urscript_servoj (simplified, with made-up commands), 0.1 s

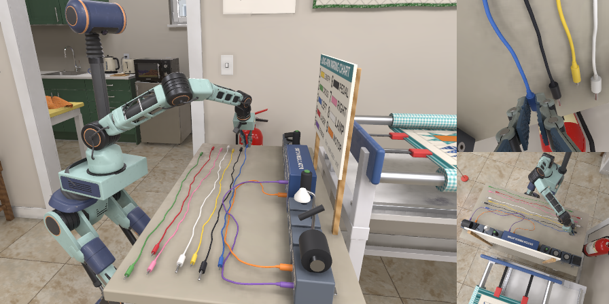R joints -7 58 63 81 -36 47 -34, 437 527 58, -7 49 -87, -99 -16 -1, 11. Torso joints 234. Base. Camera 918 -838 548, -37 86 -35, 92 39 0
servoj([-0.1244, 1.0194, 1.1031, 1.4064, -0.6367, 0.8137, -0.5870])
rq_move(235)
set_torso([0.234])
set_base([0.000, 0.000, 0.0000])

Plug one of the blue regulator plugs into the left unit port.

servoj([-0.0791, 0.8997, 1.0539, 1.5128, -0.6314, 0.7132, -0.3494])
rq_move(255)
set_base([0.000, 0.000, 0.0001])
